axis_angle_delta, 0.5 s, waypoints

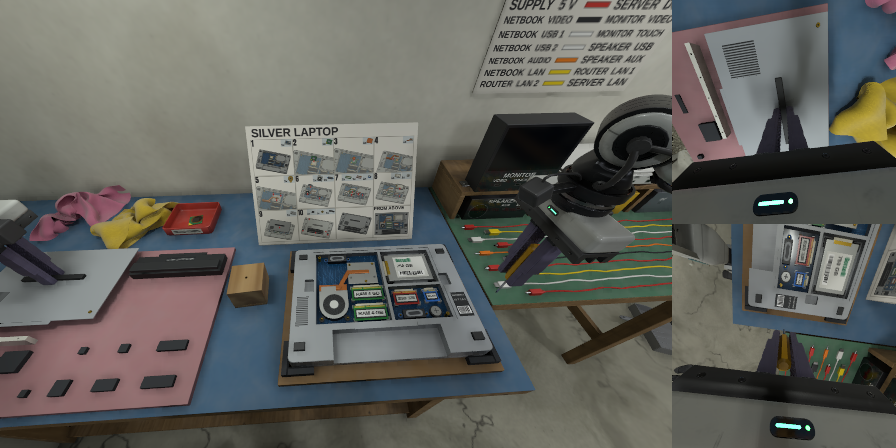R 398 -315 963, 0 0 -100, 100 5 0, 17. L 455 632 870, 0 0 -100, 100 5 0, 11. Base. Head 0 45. Camera 152 0 1334, 71 0 -71, 0 -100 0

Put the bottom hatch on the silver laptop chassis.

right position: 0.0 0.0 0.0; gripper: 0.0
left position: 0.0 -0.4 4.3; gripper: 0.0
base: 0.0 0.0 0.0
